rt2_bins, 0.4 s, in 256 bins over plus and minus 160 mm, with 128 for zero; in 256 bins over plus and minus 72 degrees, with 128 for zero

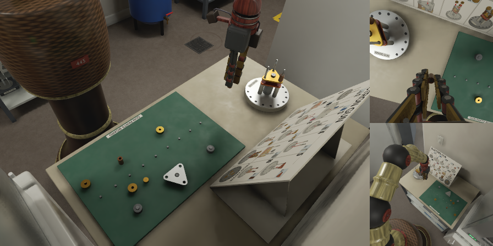R 609 265 151, -1 -1 -100, 35 -94 1, 11. Base. Camera 935 -236 666, -45 44 -78, 68 73 2

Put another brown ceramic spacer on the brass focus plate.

0 140 198 148 128 128 128 254 128 128 128
